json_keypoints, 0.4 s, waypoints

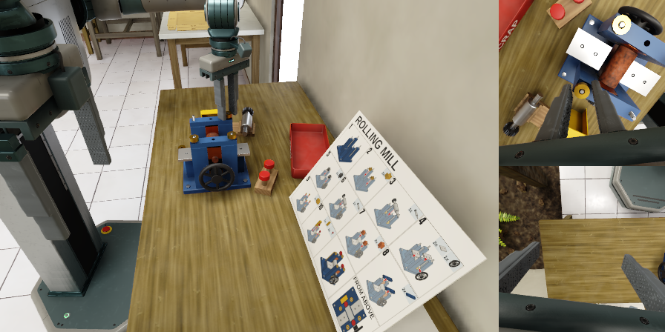R 368 -477 1139, 0 0 -100, 0 100 0, 128. L 518 13 981, 0 0 -100, -68 -73 0, 31. Base. Camera 593 -789 1424, -1 79 -62, 100 2 0
{"right": {"points": [368.5, -477.1, 1258.8, 368.4, -550.9, 1138.6, 368.2, -402.9, 1138.9]}, "left": {"points": [518.1, 13.2, 1100.7, 501.1, -5.2, 980.7, 535.6, 31.9, 980.8]}, "base": [0.0, 0.0, 0.000]}

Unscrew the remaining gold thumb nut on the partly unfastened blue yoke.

{"right": {"points": [368.4, -477.1, 1258.8, 368.4, -551.0, 1138.8, 368.2, -403.0, 1138.9]}, "left": {"points": [518.4, 12.0, 1100.2, 495.4, 1.9, 980.1, 541.3, 23.0, 980.2]}, "base": [-0.3, 0.3, 0.000]}
